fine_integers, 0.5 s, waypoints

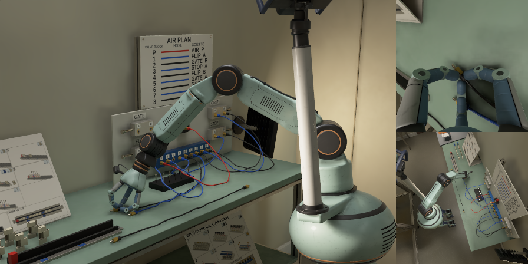R 529 417 7, 19 50 -85, -31 -79 -53, 11, tips 0 -14 131, 12 5 132, -12 5 132. Base. Camera -790 1548 659, 63 -74 -21, -76 -65 1
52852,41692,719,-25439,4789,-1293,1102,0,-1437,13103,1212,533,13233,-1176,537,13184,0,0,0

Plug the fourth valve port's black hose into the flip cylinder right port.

52631,40798,4173,-25439,4789,-1293,0,0,-1116,12937,378,214,12720,-397,292,12685,0,-2,-1
